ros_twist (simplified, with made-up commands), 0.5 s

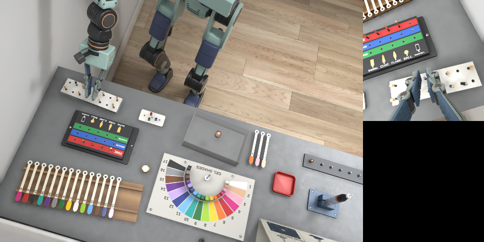R 594 -77 75, 48 10 -87, 22 -98 1, 13. Base. Camera 942 356 1161, -37 -10 -92, -53 84 11

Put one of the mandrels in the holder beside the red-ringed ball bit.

twist: {linear: {x: 0.000, y: 0.000, z: -0.035}, angular: {x: 0.00, y: 0.00, z: 0.00}}
gripper: {position: 0.013}
cmd_vel: {linear: {x: 0.000, y: 0.000}, angular: {z: 0.000}}
